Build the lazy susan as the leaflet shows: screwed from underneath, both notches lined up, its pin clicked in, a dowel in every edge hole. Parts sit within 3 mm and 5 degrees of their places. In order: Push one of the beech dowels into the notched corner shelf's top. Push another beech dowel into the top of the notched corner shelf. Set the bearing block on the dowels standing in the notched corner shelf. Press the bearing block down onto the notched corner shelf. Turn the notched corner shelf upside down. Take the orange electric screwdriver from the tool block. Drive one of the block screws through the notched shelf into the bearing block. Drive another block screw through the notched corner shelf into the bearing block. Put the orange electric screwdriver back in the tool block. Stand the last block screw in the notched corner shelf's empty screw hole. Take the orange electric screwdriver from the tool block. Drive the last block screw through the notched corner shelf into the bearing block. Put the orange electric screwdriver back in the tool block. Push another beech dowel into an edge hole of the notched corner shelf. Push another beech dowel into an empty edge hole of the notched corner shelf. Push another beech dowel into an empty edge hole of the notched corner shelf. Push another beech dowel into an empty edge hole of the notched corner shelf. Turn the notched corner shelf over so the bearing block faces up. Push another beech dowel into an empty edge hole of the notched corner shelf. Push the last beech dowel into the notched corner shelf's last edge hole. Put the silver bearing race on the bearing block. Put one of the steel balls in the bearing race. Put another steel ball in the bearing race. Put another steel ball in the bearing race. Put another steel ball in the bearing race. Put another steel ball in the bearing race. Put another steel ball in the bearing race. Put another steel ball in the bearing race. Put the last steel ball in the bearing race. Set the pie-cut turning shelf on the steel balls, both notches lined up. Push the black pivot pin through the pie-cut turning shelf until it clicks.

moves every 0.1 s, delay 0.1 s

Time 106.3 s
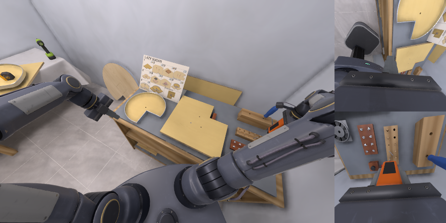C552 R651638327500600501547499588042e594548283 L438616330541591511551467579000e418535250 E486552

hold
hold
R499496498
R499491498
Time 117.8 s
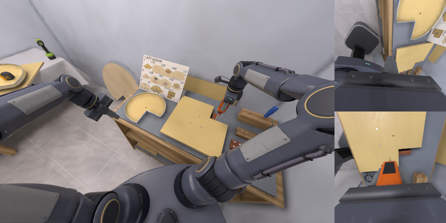C552 R583623355500600500547500588042e578539280 L438615330541591511551467579000e418535250 E486552

R560499514
R561499514e524520518
R562499514e527524519
R560499515
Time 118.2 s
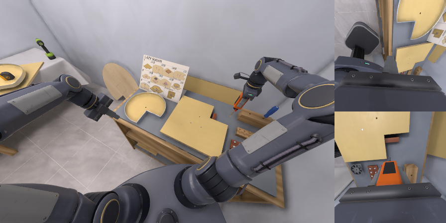C552 R609623362500600500547501588042e587545288 L438615330541591511551467579000e418535250 E486552

R560498515
R558499514
R557501514
R550504513
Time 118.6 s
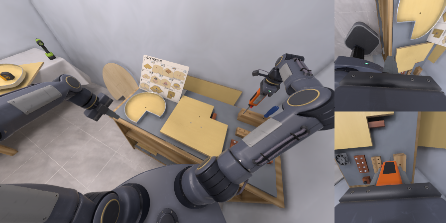C552 R635623368499600499547501588042e597558298 L438615330541591511551467579000e417535250 E486552

R540505510
R526505507
R512502503
R503499500
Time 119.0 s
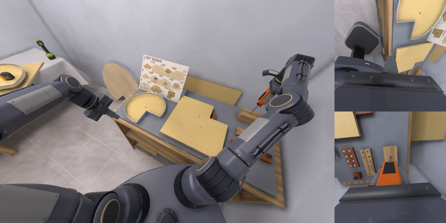C552 R650626373500600500547501588042e603575310 L438615330541591511551467579000e417535249 E486552

hold
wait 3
R498497499
hold
hold
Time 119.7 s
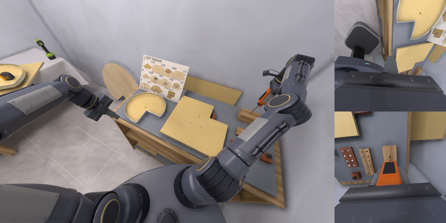C552 R651626373500600500547500588042e603576311 L438615330541591511551467579000e417535249 E486552

hold
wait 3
R498504498
R498510497
R498512497501499500500
